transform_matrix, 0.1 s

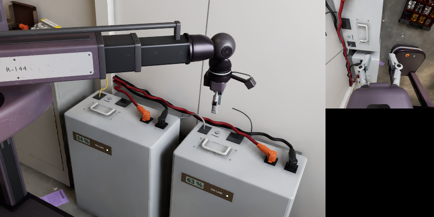R 539 457 807, 3 3 -100, 15 -99 -3, 43. Camera 834 -428 1383, -40 74 -54, 87 49 3
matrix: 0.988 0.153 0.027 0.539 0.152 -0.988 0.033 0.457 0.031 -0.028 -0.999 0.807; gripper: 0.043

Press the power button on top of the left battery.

matrix: 0.951 0.306 0.039 0.486 0.303 -0.950 0.077 0.475 0.061 -0.062 -0.996 0.807; gripper: 0.003
